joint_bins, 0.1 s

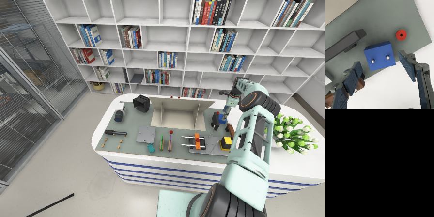R joints 29 77 24 39 -26 68 -86, 670 -256 87, 0 0 -100, 95 -30 0, 83. Torso joints 384. Base. Camera 0 143 786, 69 7 -72, 11 -99 0

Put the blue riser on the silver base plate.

128 131 128 126 128 126 128 153 128 128 128 128
